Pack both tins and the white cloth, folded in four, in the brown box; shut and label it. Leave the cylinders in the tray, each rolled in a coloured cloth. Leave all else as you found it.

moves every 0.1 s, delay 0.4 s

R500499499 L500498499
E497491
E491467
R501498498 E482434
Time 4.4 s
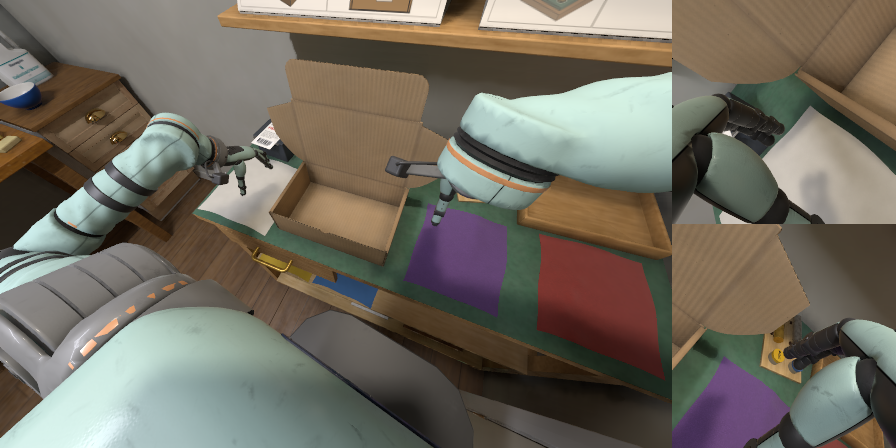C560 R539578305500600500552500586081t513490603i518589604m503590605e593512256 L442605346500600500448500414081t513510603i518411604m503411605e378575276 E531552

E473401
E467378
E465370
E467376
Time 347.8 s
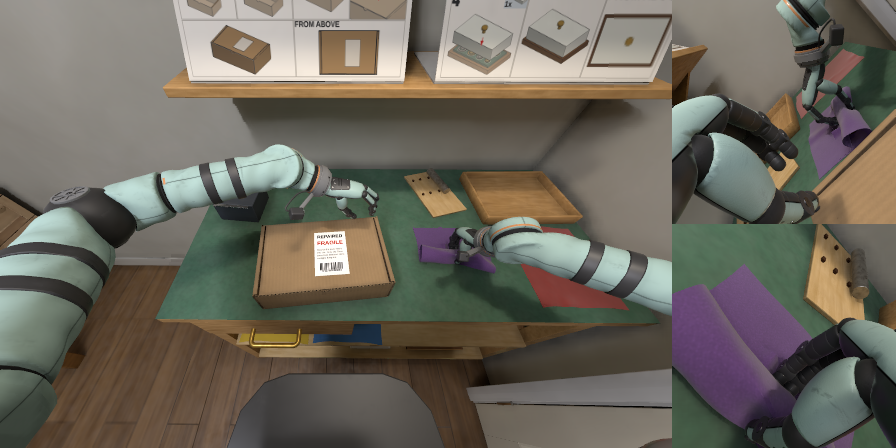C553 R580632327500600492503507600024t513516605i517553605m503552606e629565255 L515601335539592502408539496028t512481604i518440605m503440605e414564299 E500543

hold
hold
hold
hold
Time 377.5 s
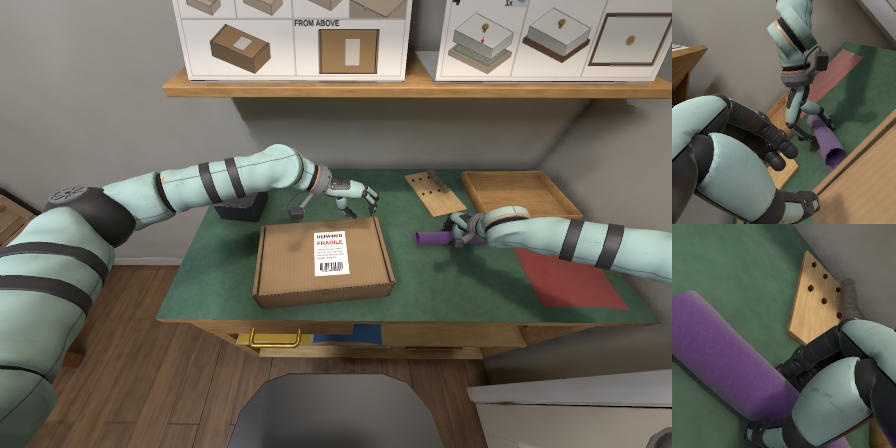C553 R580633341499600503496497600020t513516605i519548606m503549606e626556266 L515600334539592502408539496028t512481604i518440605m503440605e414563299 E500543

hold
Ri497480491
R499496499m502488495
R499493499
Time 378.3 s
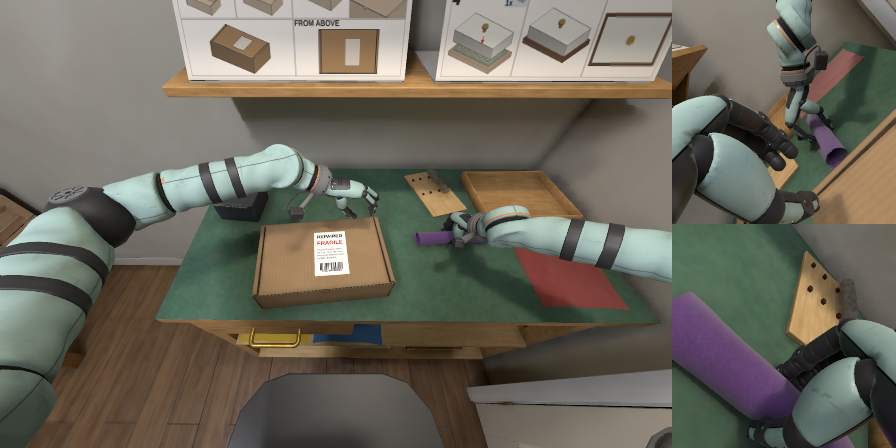C553 R580632341499600503496497600020t512516605i517549606m504549606e626556266 L515600334539592502408539496028t512481604i518440605m503440605e414563299 E500543

R501487499501500500500
R502487500
R502487501501501500500
R502487501
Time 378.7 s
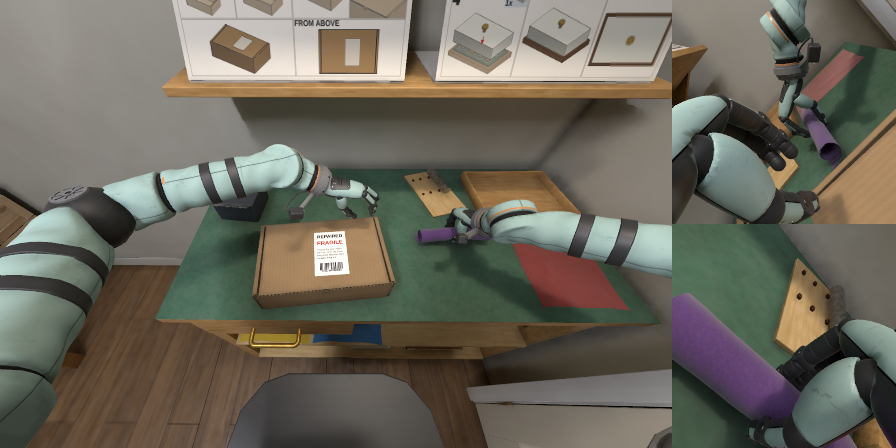C553 R580627341500600504496496600020t512516605i517549606m505549606e626553265 L515600334539592502408539496028t512481604i518440605m503440605e414563299 E500543

R502487500501500500500
R502488499501500500500
R501491499501500500500
R500493500
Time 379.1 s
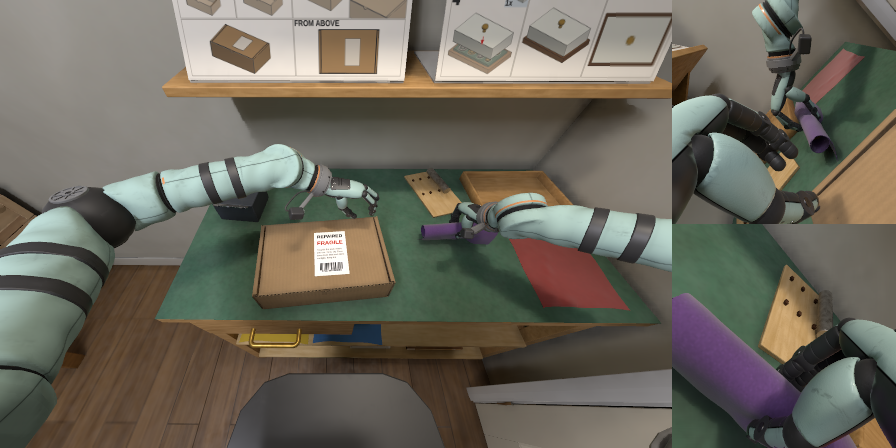C553 R582622341500600505497495600020t512516605i517549606m505549606e627550263 L515600334539592502408539496028t512481604i518440605m503440605e414563299 E500543

R500495500
hold
hold
hold
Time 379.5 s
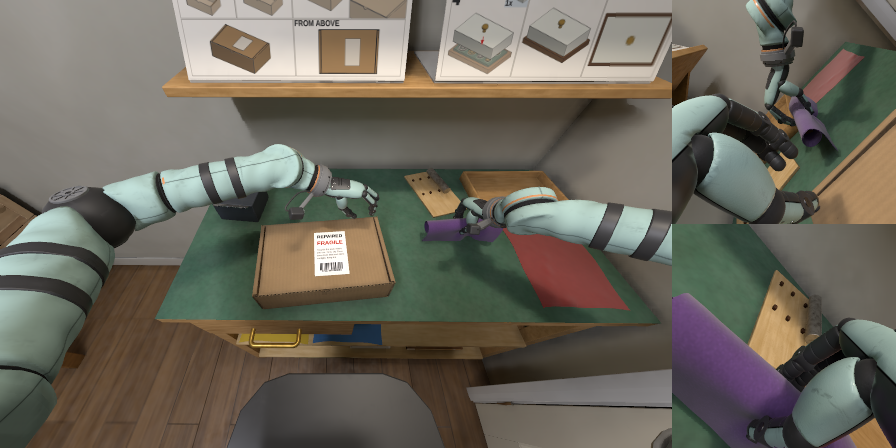C553 R582619342500600506497494600020t512516605i517549606m505549606e628548262 L515600334539592502408539496028t512481604i518440605m503440605e414563299 E500543

hold
hold
hold
hold
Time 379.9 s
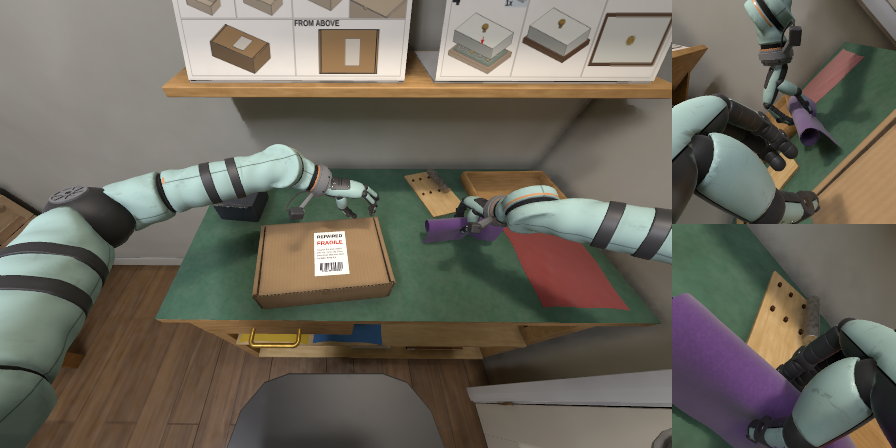C553 R583619342500600506497494600020t512516605i517549606m505549606e628548262 L515600334539592502408539496028t512481604i518440605m503440605e414563299 E500543

hold
hold
hold
hold
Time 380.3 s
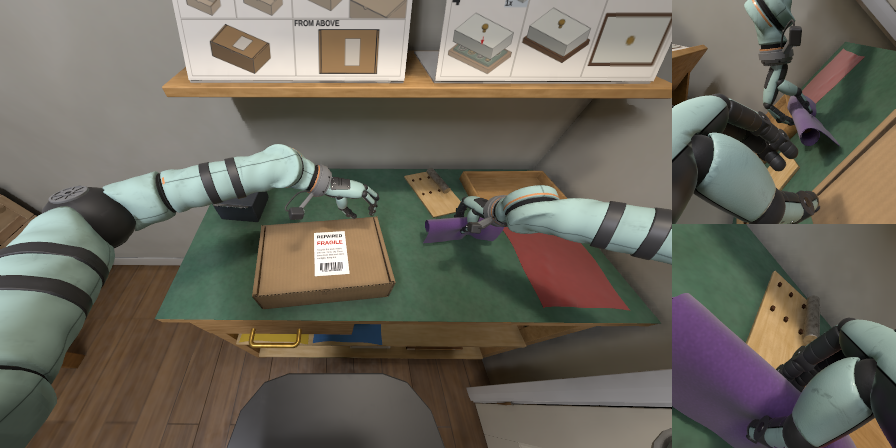C553 R583619342500600506497494600020t512516605i517549606m505549606e628548262 L515600334539592502408539496028t512481604i518440605m503440605e414563299 E500543

R505495501501500500500
R511493503
R517491505502501500500
R521489507
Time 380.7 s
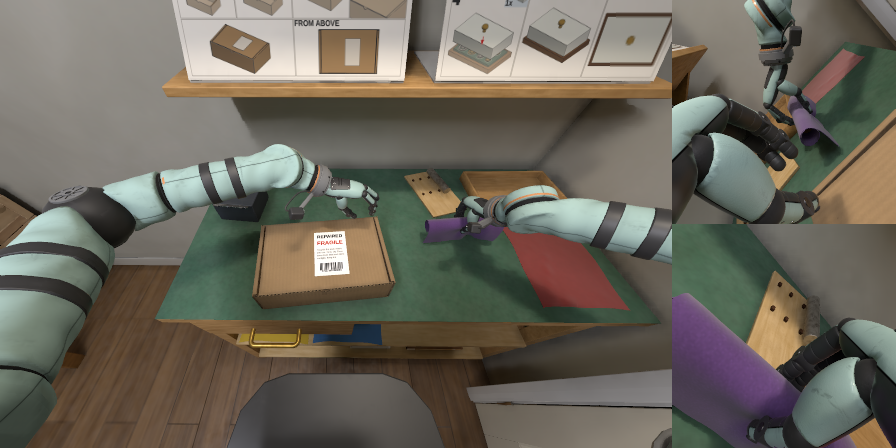C553 R583619342500600506497494600020t512516605i517549606m505549606e628548262 L515600334539592502408539496028t512481604i518440605m503440605e414563299 E500543

R523488507502500500500
R523490508
R523492510501501499500
R522494511501501499500
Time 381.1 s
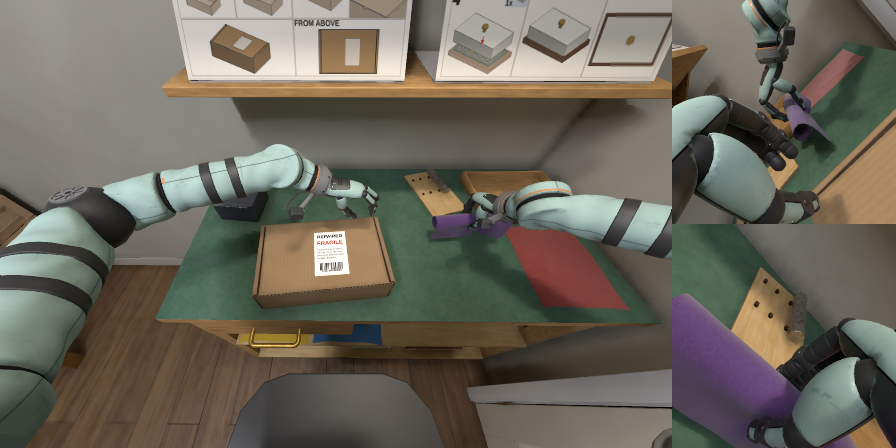C553 R590616345500600508498492600020t512516605i517549606m505549606e629546259 L515600334539592502408539496028t512481604i518440605m503440605e414563299 E500543

R522496511
R523497511501500500500
R523497512502500500500
R523497512e497501507
